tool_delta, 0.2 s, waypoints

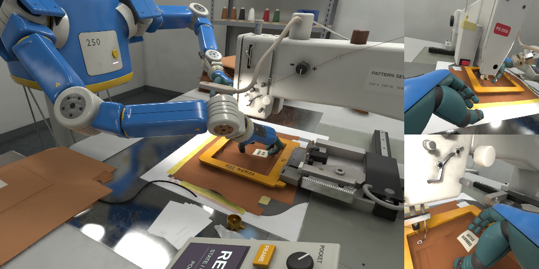R 167 365 657, 5 83 55, 100 -7 1, 59, tips 14 8 124, 21 81 126, 4 84 125. L 63 310 899, -37 57 -73, -89 0 45, 14, tips 15 -32 125, 21 -61 126, 4 -61 125. Base. Camera 1245, 2 44 90, 100 -3 0

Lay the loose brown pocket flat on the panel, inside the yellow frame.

R496505503500500503505t499499500i500502500m499505500 L499499500500500500501t500500500m500500500 B500500500
